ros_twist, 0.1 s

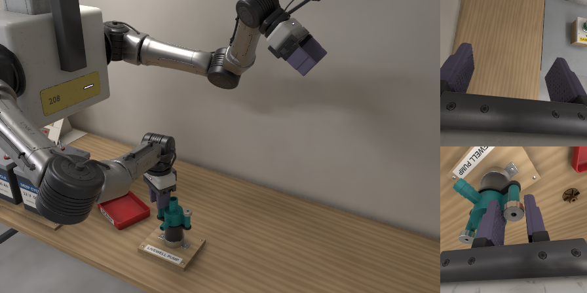R 359 11 155, 0 0 -100, -90 44 0, 28. L 699 129 593, 82 0 -57, 0 -100 0, 94. Base. Camera 865 -691 808, -37 80 -48, 89 44 5

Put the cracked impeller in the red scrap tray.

right_twist: {linear: {x: -0.009, y: 0.019, z: 0.095}, angular: {x: 0.00, y: 0.00, z: 0.00}}
right_gripper: {position: 0.037}
left_twist: {linear: {x: 0.000, y: 0.000, z: 0.000}, angular: {x: 0.00, y: 0.00, z: 0.00}}
left_gripper: {position: 0.094}
cmd_vel: {linear: {x: 0.000, y: 0.000}, angular: {z: 0.00}}
